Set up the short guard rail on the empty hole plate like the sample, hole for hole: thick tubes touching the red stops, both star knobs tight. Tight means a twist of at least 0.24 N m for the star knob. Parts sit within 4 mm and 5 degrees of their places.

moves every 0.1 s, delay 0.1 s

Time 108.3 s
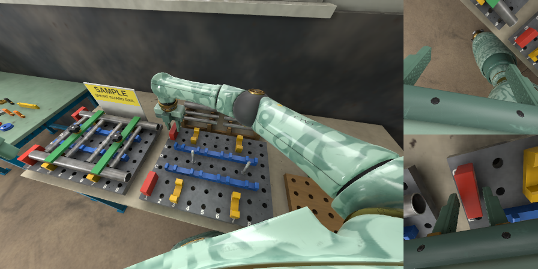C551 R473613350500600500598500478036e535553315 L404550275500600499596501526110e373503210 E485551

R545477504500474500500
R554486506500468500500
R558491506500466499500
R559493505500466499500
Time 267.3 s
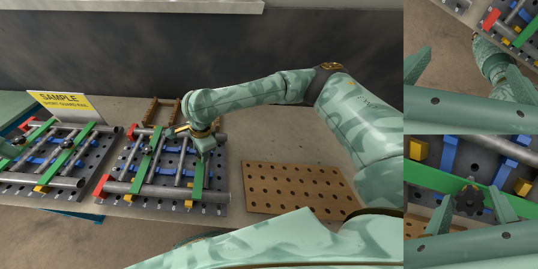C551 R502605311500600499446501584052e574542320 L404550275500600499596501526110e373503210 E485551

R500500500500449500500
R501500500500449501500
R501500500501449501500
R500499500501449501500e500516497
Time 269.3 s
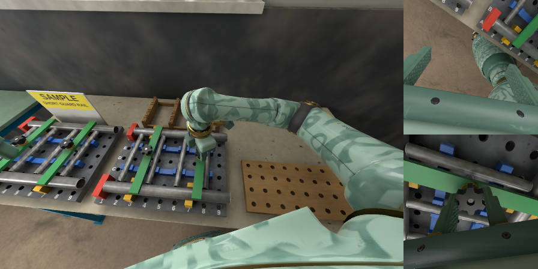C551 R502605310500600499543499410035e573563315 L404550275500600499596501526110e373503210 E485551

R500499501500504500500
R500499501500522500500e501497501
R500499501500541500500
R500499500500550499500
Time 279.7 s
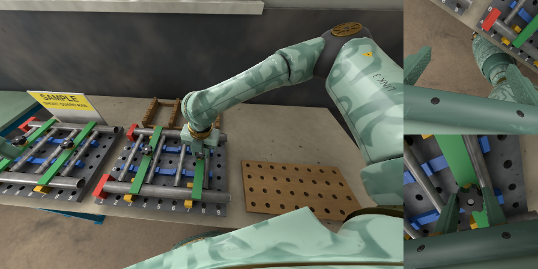C551 R503606311500600499596499472034e569524320 L404551275500600499596501526110e373503210 E485551

hold
hold
R498499499499500500518
hold
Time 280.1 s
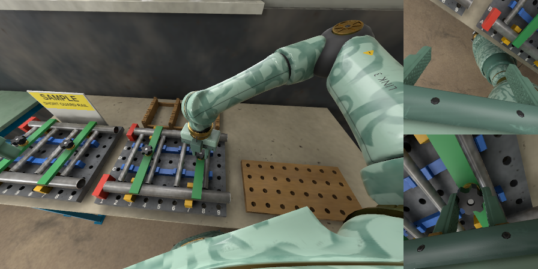C551 R503606311500600499595499468035e569523320 L404550275500600499596501526110e373503210 E485551

R499500499500499500500
hold
R501500500500496500500
R501499500500478501500
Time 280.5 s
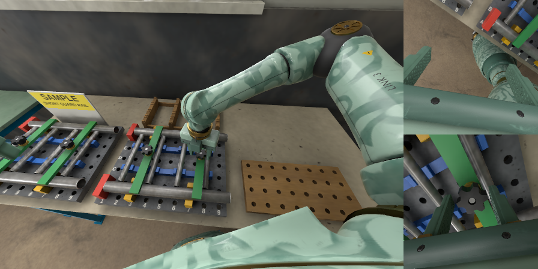C551 R502606311500600499595499469052e568523320 L404551275500600499596501526110e373503210 E485551

R500499500500459501500
R500500499500450500500
R501500500501449500500
R501500500501449501500
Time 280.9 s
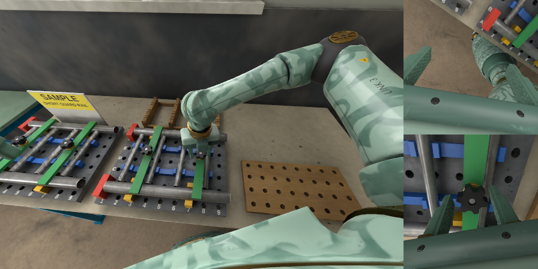C551 R502606311500600498596500529052e570527320 L404551275500600499596501526110e373503210 E485551

R500500500500449501500
R500500500500449500500
R500500500501449500500
R500500499501449501500
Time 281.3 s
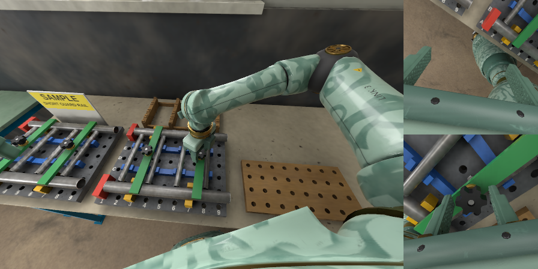C551 R502606311500600498548501588052e572533320 L404551275500600499596501526110e373503210 E485551

R501499499501449501500e505516500
R501499500501448500500
R500500500501449500500
R500500500500450501500
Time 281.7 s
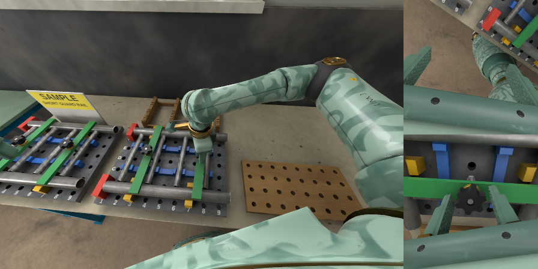C551 R503605311500600499472501596052e573538320 L404550275500600499596501526110e373503210 E485551

R500500499500449501500
R501500499501448500500
R500500500501448500500
R500500500501449501500
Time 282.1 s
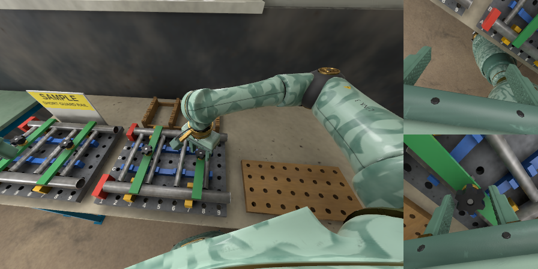C551 R503605310500600499412501548052e574544320 L404550275500600499596501526110e373503210 E485551

R500500500501449501500
R501500500501449501500e501514497
R501500499500449500500
R500500499500449500500
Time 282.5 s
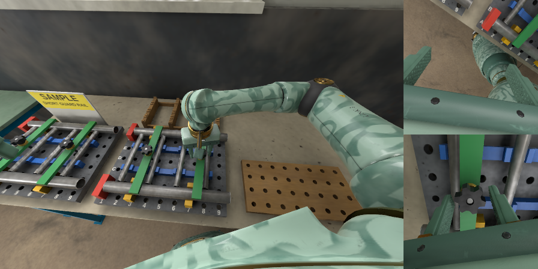C551 R503606311500600499404500473052e574549319 L404550275500600499596501526110e373503210 E485551

R500500500501449501500e500516496
R500499500501449501500
R501499500501449501500
R500500500500449501500
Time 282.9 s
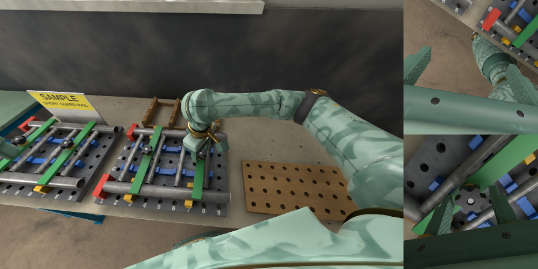C551 R502606311500600499451499413052e574556318 L404550275500600499596501526110e373503210 E485551

R500501500500449500500
R500500499501449500500e498516495
R500499499501452501500
R501500500500471501500
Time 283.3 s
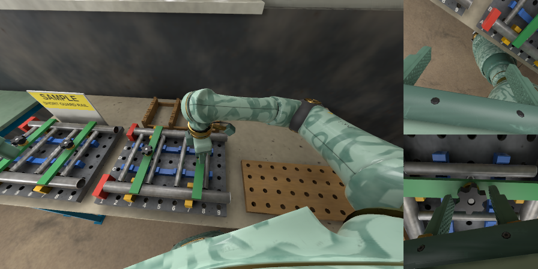C551 R502606311500600499526499403052e574562316 L404550275500600499596501526110e373503210 E485551

R501500500500490500500
hold
R500499500500500500460
R500500500500500500460
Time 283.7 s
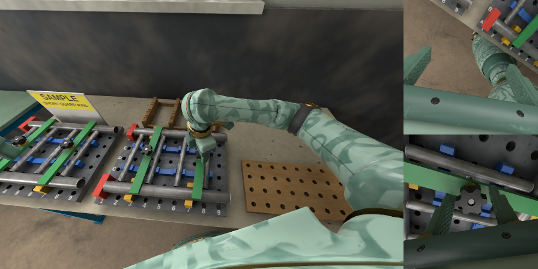C551 R503606311500600499543499410052e573564315 L404550275500600499596501526110e373503210 E485551

R500500500500501500460
R500500500500501500490
R500500500500504500490
R500500500500521500490
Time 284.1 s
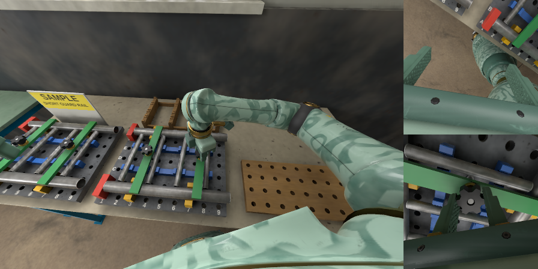C551 R502606311500600498542498409035e573564315 L404550275500600499596501526110e373503210 E485551

R500500500500541499500
R500500500500550499500
R500500500500551499500
R500500500499551499500e500489504
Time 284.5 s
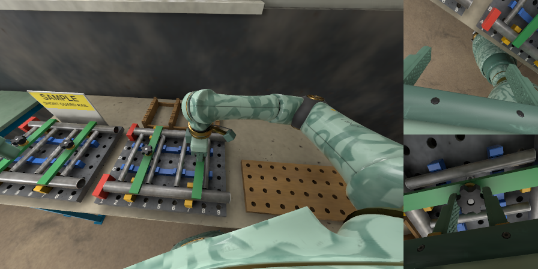C551 R502606311500600499482499402035e574559317 L404550275500600499596501526110e373503210 E485551

R500500500499551499500
R500500500499551499500
R499500500499552500500
R499500500499552500500
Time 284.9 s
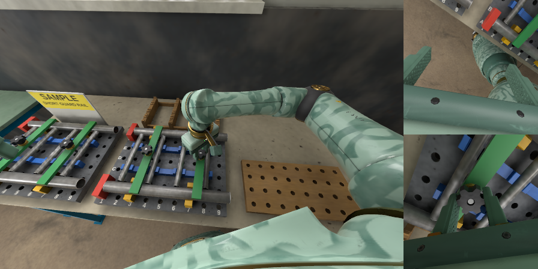C551 R503606311500600499418499443035e574553318 L404550275500600499596501526110e373503210 E485551

R499500500499551500500
R499500500499551499500e499489502
R499500500499551499500
R499500500499551499500
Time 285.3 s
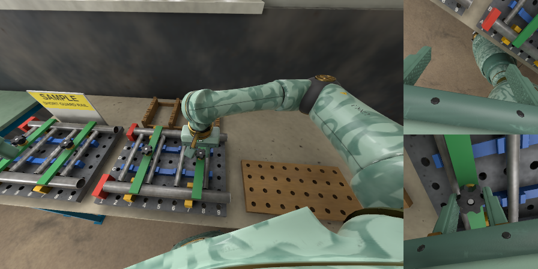C551 R503606311500600499402500517035e574548319 L404550275500600499596501526110e373503210 E485551

R499500500499551499500
R499500500499551499500
R499500500499551499500
R499500500499551499500e497490501
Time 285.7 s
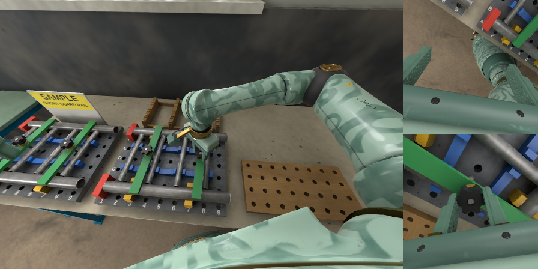C551 R503606311500600499442501581035e574542320 L404550275500600499596501526110e373503210 E485551

R499500500499551499500
R499500500499551499500
R499500500499551499500
R499500500499552500500
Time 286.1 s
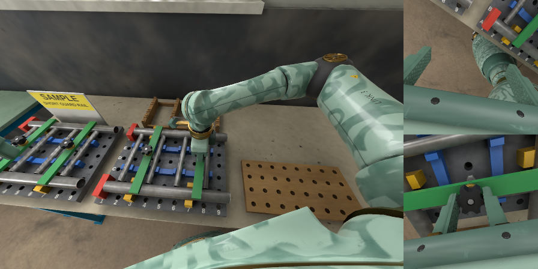C551 R503606311500600499516501599035e573537321 L404550275500600499596501526110e373503210 E485551

R499500500499552500500
R499500499499551500500
R499500499499551500500
R499500499498551500500e498492500
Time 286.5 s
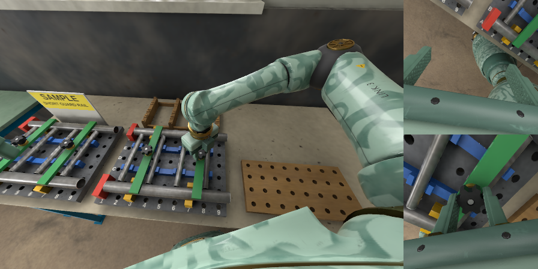C551 R503606311500600500581500558035e571530321 L404550275500600499596501526110e373503210 E485551

R498500499498551500500
R498500499499551500500
R498500499500548500500
R499500499500530500500
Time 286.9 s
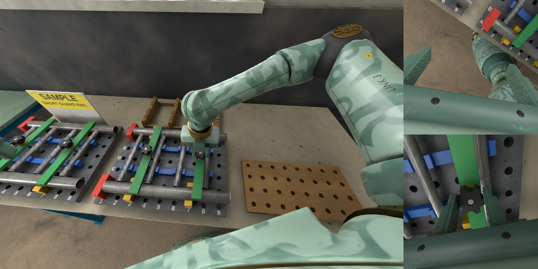C551 R503605311500600499599500485035e569525320 L404550275499600499596501526110e373503210 E485551

hold
hold
R498500499500500500500
hold
hold
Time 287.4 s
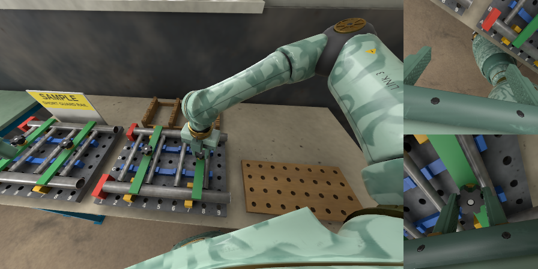C551 R503605311500600499595500468035e569523320 L404550275500600499596501526110e373503210 E485551

R498500499500499500517
hold
hold
hold
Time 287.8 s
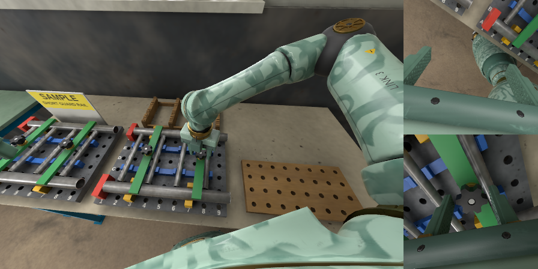C551 R502606310500600499595500468052e569523320 L404550275500600499596501526110e373503210 E485551

R501499500500496500500
R501499500500478500500
R500500500500459501500
R500500500500450501500
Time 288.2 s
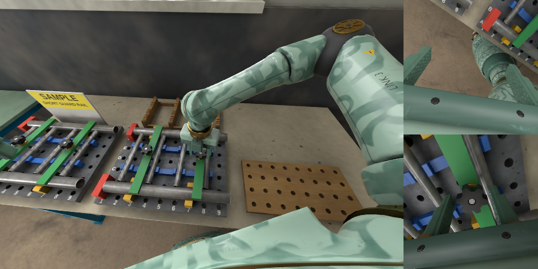C551 R502605311500600499598500482052e569524320 L404550275500600499596501526110e373503210 E485551

R501500500501449500500
R501500499501449500500
R500499499500449501500
R500499500500449501500
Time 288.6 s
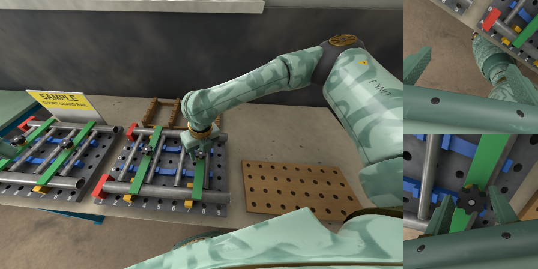C551 R503605310500600499584500555052e571529320 L404550275500600499596501526110e373503210 E485551

R500500500501449500500
R500500500501449500500
R500500500501448501500e504517499
R501500500501449501500
